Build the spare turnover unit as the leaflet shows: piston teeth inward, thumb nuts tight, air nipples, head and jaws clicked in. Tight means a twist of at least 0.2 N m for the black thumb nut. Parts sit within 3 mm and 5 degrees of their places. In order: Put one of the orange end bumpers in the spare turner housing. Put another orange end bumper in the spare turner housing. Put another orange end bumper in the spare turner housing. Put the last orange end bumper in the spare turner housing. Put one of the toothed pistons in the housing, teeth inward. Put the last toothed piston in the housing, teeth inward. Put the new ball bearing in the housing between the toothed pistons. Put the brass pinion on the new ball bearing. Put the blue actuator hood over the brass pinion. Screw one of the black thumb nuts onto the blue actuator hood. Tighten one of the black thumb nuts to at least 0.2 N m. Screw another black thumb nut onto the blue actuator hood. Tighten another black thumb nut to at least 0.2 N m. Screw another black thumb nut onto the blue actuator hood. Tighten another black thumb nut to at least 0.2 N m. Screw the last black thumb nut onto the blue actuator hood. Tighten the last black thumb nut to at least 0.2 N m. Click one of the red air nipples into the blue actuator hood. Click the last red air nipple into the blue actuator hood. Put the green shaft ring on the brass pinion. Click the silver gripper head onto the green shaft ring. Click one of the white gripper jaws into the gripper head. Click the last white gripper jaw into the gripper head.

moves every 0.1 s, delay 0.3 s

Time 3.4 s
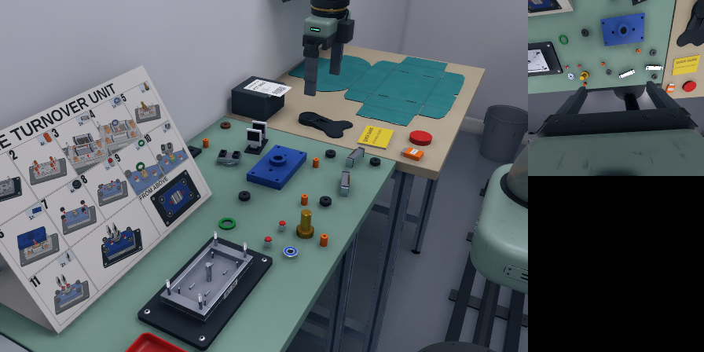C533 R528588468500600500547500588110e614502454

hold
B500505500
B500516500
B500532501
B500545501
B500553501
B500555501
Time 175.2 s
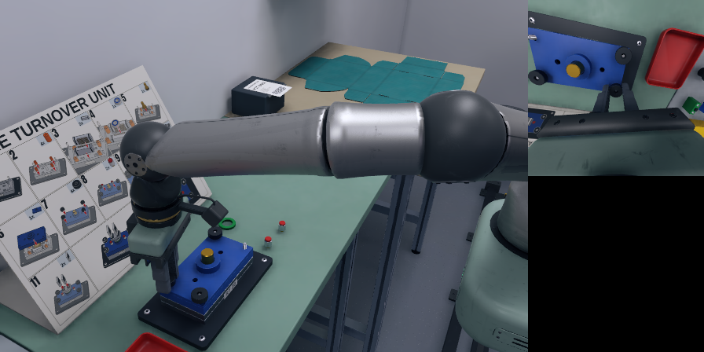C533 R464636383500600500479500402022e550559360

hold
R500500500500493500500
R500500500500470500500
R500500501500450500500
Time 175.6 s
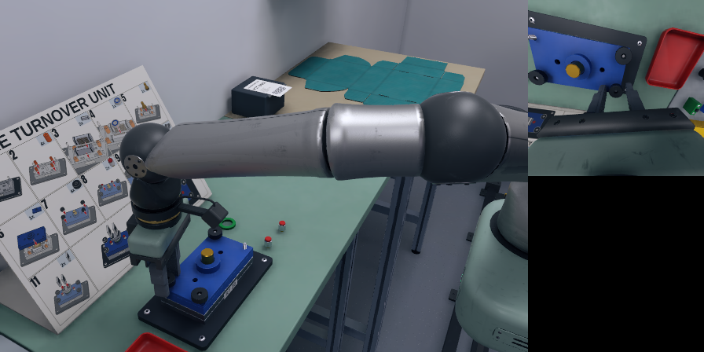C533 R464636383500600500479500402035e550559360

R500500501500442500500e499490508
R500499500500441500500
R500500499500441500500
R500500500500442500500
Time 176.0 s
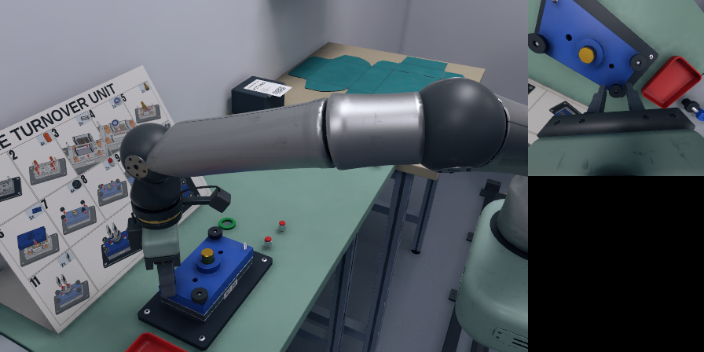C533 R464636383500600500530500405035e550556362

R500500500500442500500e499491511
R500499500500441500500
R500499500500441500500
R500500500500441500500e498491512
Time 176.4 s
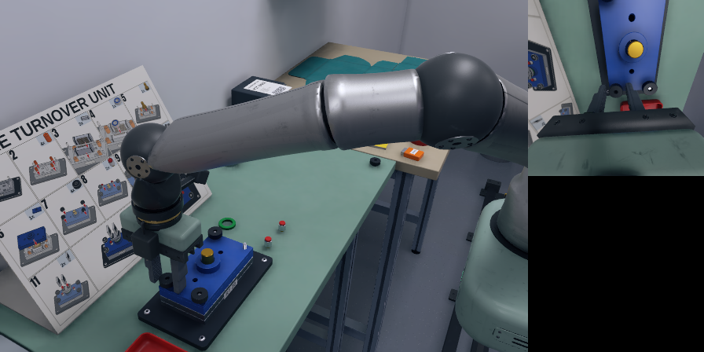C533 R464636383499600500593501464035e550551366

R500500500500441499500
R500500500500442499500
R500499500500442500500
R500500500500441500500e499493513
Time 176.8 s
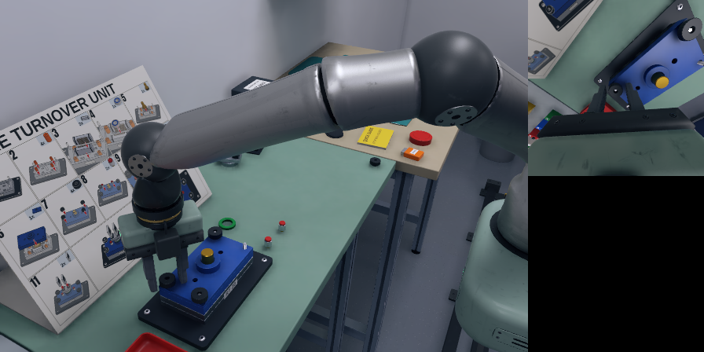C533 R464636383500600500586500551035e549547372

R500500500500441500500
R500500500500441500500
R500499500500441500500e498495514
R500500500500441500500
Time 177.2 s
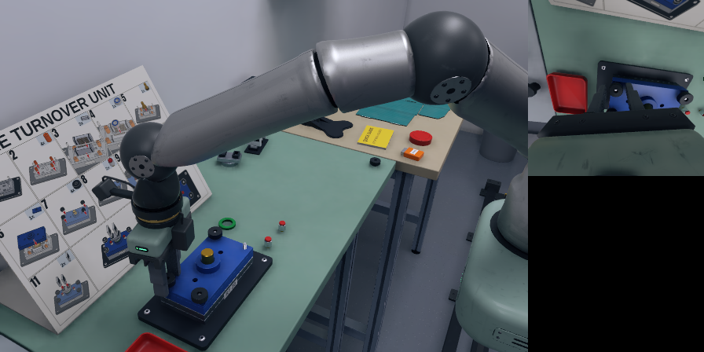C533 R464636383500600500514500599035e548544378

R500500500500442500500
R500500501500442500500
R500500500500441500500e497497513
R500500500500441500500
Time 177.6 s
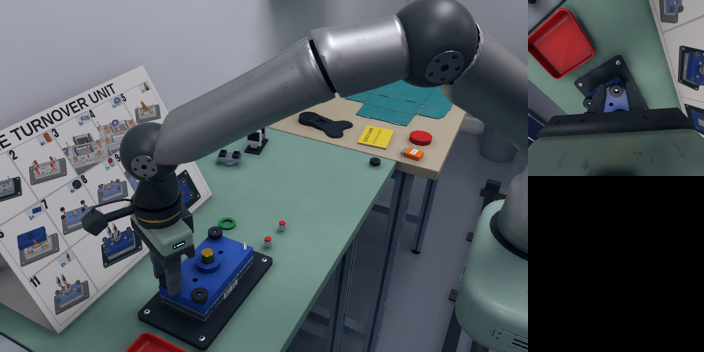C533 R464636382500600500431500573035e547541384

R500500499500441500500
R500500501500441500500
R500499500500441500500
R500500500500442500500e498500513
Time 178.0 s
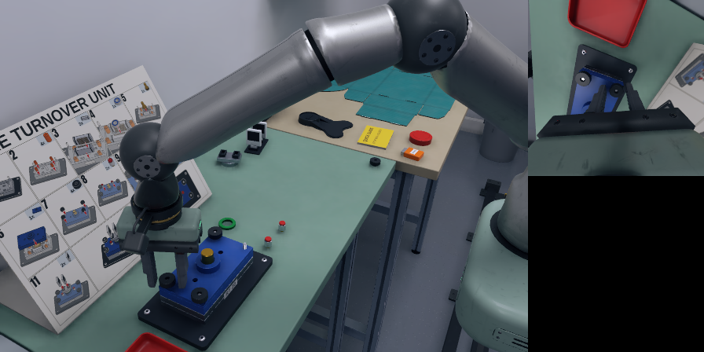C533 R464636383500600500400500492035e546539391

R500500500500442500500
R500500500500448500500
R500500501500471500500
R500500500500491500465
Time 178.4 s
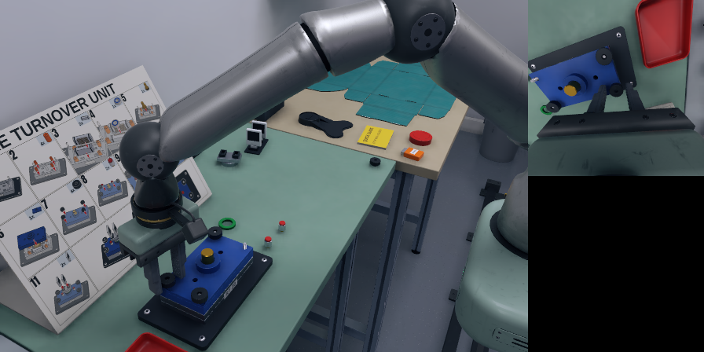C533 R464636383500600500444500417035e545539398

hold
hold
R500500500
hold
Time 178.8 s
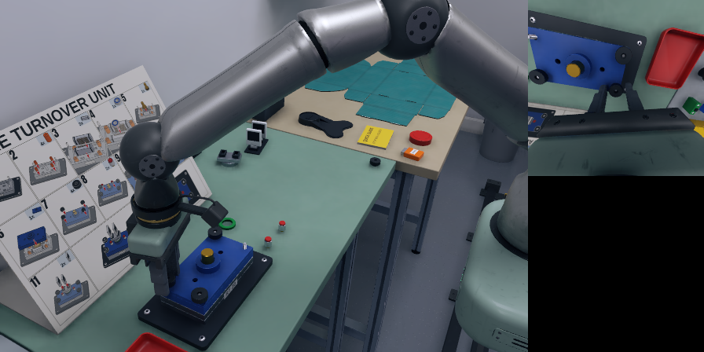C533 R464636383500600501479500402023e544539402

hold
R500500500500524500500
R500500500500547500500
R500500500500554500500e503499484
R500500500500555500500
R500500500500555500500
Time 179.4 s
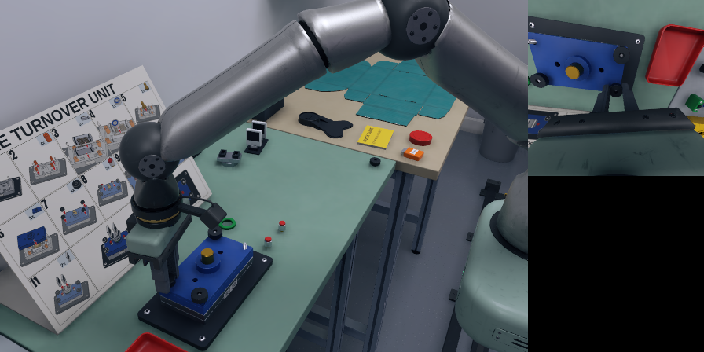C533 R464636383500600500465500406022e544539401

R501500500500555500500
R501501501500555500500e503502483
R501501501500554500500
R501501501500555500500
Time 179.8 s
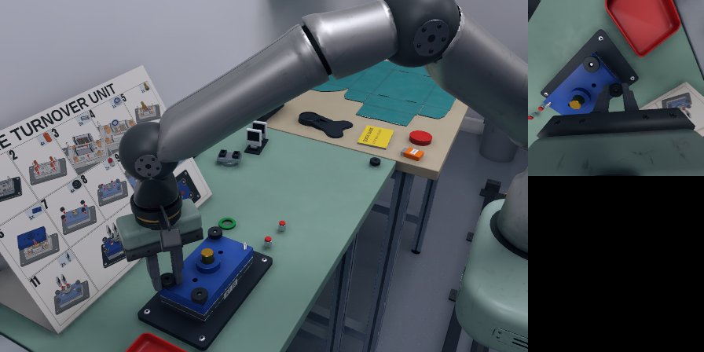C533 R464636382500600500411500454022e545539394

R501501500500555500500
R501501500500555499500
R501501500500555499500
R501501500500555499500e502506483
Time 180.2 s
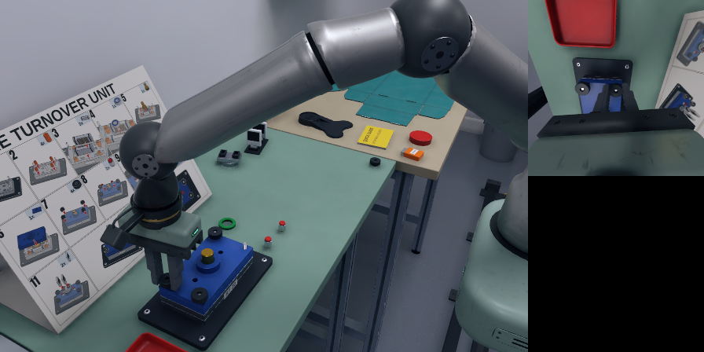C533 R464636382500600500410500545022e547540388

R501501500500555499500
R501501500500555499500
R501501500500555499500
R501501500500555499500
